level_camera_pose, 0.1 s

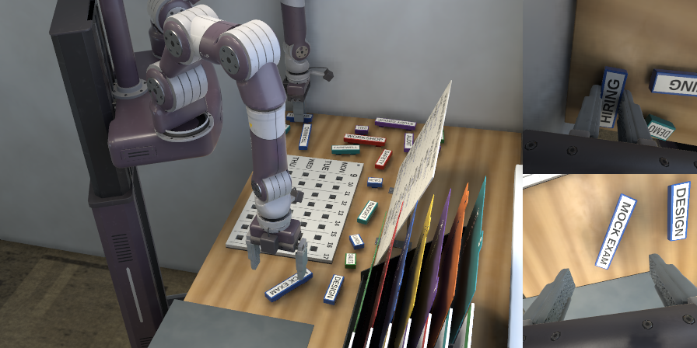R -44 1028 1072, -1 100 0, 93 1 -37, 94. L 31 1095 1790, 0 100 0, -25 0 -97, 24. Base. Camera 1106, -5 59 81, 100 8 0
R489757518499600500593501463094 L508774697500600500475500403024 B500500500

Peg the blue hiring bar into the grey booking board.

L508772697500600500474500403000
